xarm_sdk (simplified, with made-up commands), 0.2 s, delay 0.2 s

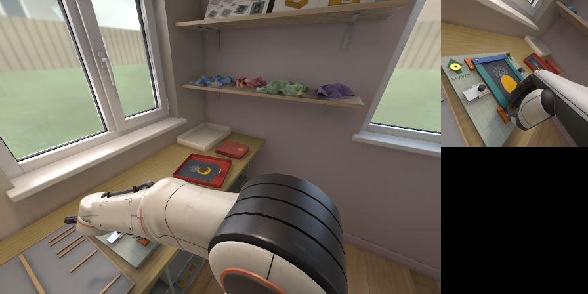R 503 33 869, 0 1 -100, 69 -72 0, 16, tips 22 48 176, 34 85 178, 9 85 178, -14 61 79, -31 60 72. Base. Camera 7 95 1452, 64 -59 -49, -68 -73 0
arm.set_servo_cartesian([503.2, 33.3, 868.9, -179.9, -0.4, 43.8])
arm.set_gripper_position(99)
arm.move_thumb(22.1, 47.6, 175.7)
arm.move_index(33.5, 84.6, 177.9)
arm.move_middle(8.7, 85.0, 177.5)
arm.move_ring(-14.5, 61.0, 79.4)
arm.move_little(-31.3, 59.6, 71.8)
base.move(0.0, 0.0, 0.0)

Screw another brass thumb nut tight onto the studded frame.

arm.set_servo_cartesian([503.9, 33.0, 867.9, -180.3, 0.4, -2.1])
arm.set_gripper_position(9)
arm.move_thumb(23.1, 60.5, 171.8)
arm.move_index(32.1, 77.6, 175.7)
arm.move_middle(8.3, 77.3, 174.4)
arm.move_ring(-14.8, 61.3, 79.1)
arm.move_little(-30.5, 59.1, 72.6)
base.move(-0.1, 0.1, 0.0)
